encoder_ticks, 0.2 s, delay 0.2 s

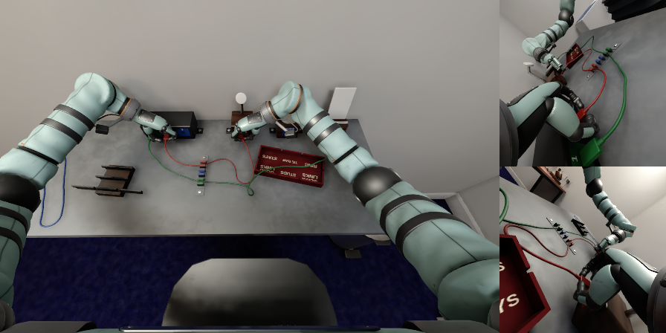R joints 57 18 -30 68 -120 87 88, 534 27 30, 1 29 -96, -16 94 29, 1, tips 11 28 90, 16 46 91, 6 38 53. L joints 50 52 -31 72 133 -100 -46, 535 263 29, -2 -8 -100, 5 100 -8, 10, tips 20 -23 91, 15 -54 91, 5 -37 53. Torso joints 209. Base. Head 0 50. Camera 155 1 514, 50 0 -86, 0 -100 0
2697,2251,1702,2827,682,3038,3047,1,11,28,90,16,46,91,6,38,53,2619,2636,1698,2862,3561,913,1519,10,20,-23,91,15,-54,91,5,-37,53,209,0,0,2048,2047,2616

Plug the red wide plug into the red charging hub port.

2697,2251,1702,2826,682,3038,3046,0,19,50,75,21,24,74,6,38,53,2615,2651,1684,2912,3511,935,1553,11,19,-22,91,14,-53,91,5,-37,55,209,0,0,2048,2047,2616
